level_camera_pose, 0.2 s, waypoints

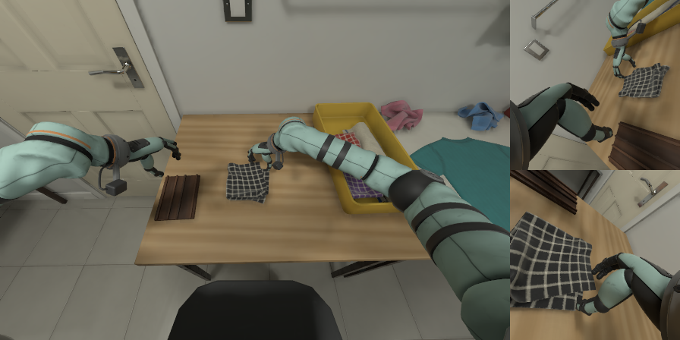R 19 518 403, 3 100 -2, -83 4 55, 53, tips 12 7 104, 18 72 105, 3 72 105. L -219 370 288, 9 99 14, -53 17 -83, 44, tips 13 -11 105, 18 -67 105, 3 -68 105. Base. Head 0 46. Camera 548, 0 81 59, 100 0 0
R505629351503600498417504555053t500500500i500500500m500500500 L445593322509599514447517417044t500500500i500500500m500500500 B500500500 E500500

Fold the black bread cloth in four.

R505631351503600498417504555053 L444592322509599515450517415044
